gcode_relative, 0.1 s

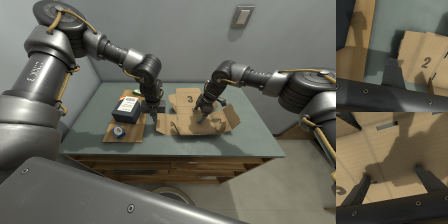R 578 -48 16, -6 21 -98, -96 -27 0, 96. L 459 178 53, 0 2 -100, 28 -96 -2, 0. Base. Head 14 49. Camera 121 21 533, 64 16 -76, 25 -97 0

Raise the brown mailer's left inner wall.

T1 G91 G1 X0.0 Y0.0 Z0.0 A0.0 B0.0 C0.0 S96.3
T2 G91 G1 X1.8 Y-6.6 Z2.7
